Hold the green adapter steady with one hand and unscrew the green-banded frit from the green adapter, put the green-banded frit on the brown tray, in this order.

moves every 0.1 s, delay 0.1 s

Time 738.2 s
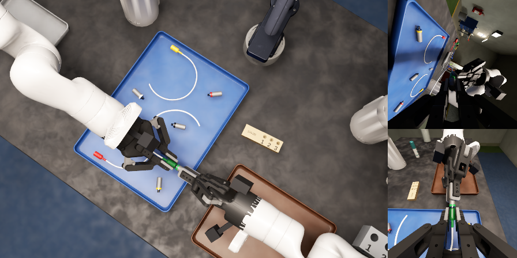C579 R488706268567561458447500415011e390605340 L497706262417519553460414468012e593620204

L502500499521495487500
L501500499521495487500
L501500500521495486500
L501500499521495486500
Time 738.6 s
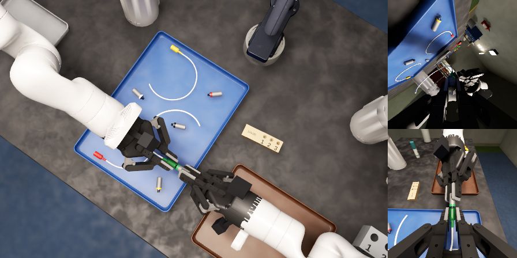C579 R488706268567561458447500415011e390605340 L497706262417519552447443437012e592619205

L502500499517497490500
L502500499508499495500
hold
L501500500
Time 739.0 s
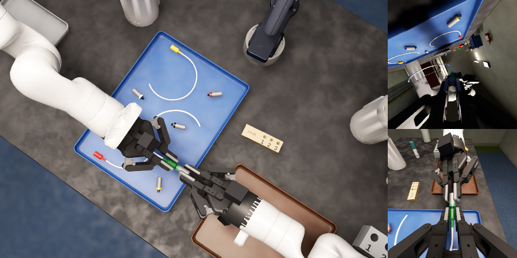C579 R488706268567561458447500415011e390605340 L498706262417519553444463426012e591619205

hold
L500500500500500500500
hold
hold
hold
L500500500500500500500
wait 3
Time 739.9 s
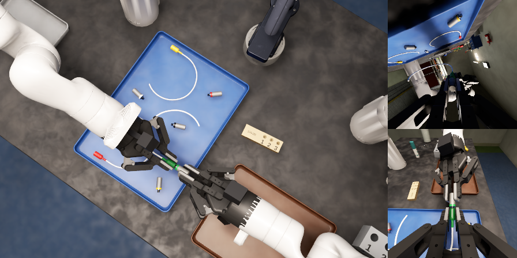C579 R488706268567561458447500415011e390605340 L497707262417519552444464425012e591619205

L501500500500500500510
hold
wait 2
L500499500497501502500
L500499500489503507500e508502497
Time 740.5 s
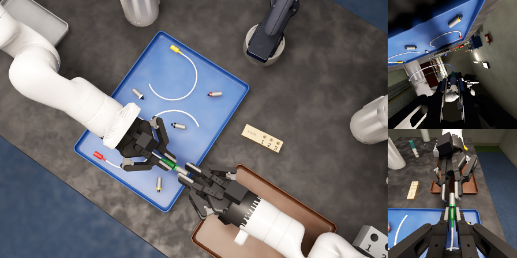C579 R487706268567562458447500415011e390604340 L498707262417519552444464425022e591619205

L501500499482504511500e512505495
L501501499479505513500e513506494
L501499500479505514500e510505495
L500499500479505514500e506503498
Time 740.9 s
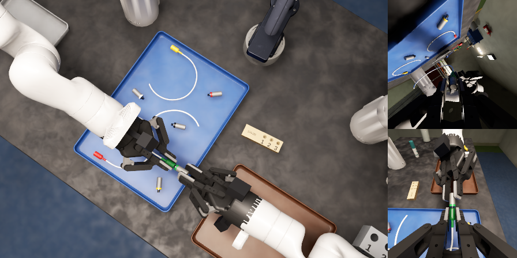C579 R488706268567562458447500415011e390604340 L498707262417519552449436443022e596621203

L500500501479505513500
L500500500479505513500
L500500500479505514500
L499500500479505514500
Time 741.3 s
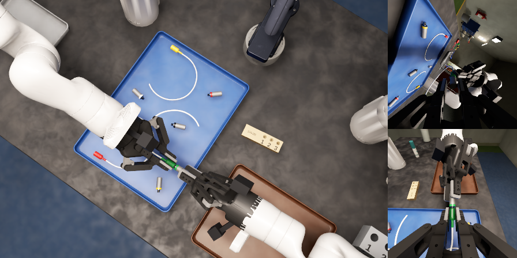C579 R488706268567562458447500415011e390604340 L498706262417519552459415467022e597622202

L500500500479505513500
L500500500479505513500
L500500500478505514500
L500500501479505514500e506504497
